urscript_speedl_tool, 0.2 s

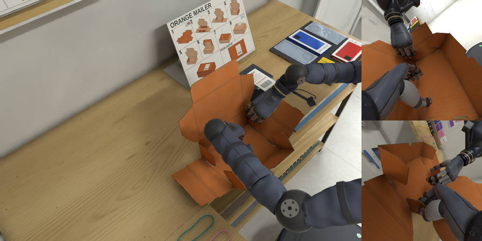R 275 944 806, -27 92 28, -64 4 -76, 0, tips 16 39 124, 22 52 125, 3 50 125, -12 48 121, -27 49 109. L 175 947 678, 0 100 3, -60 2 -80, 64, tips 15 -9 125, 21 -90 125, 4 -86 126, -12 -87 122, -28 -89 109. Base. Camera 1855, 0 76 65, 100 0 0

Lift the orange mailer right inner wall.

speedl(in_tool([0.000, 0.000, 0.000, 0.00, 0.00, 0.00]), a=5) # right
rq_move(255) # right
set_thumb([0.000, 0.000, 0.000]) # right
set_index([0.000, 0.000, 0.000]) # right
set_middle([0.000, 0.000, 0.000]) # right
set_ring([0.000, 0.000, 0.000]) # right
set_little([0.000, 0.000, 0.000]) # right
speedl(in_tool([0.036, 0.039, -0.164, 0.20, -0.30, -0.34]), a=5) # left
rq_move(93) # left
set_thumb([0.001, -0.034, -0.001]) # left
set_index([-0.003, 0.019, 0.002]) # left
set_middle([0.000, 0.006, -0.005]) # left
set_ring([0.000, 0.007, 0.000]) # left
set_little([0.000, 0.000, 0.000]) # left
set_base([0.000, 0.000, 0.00])
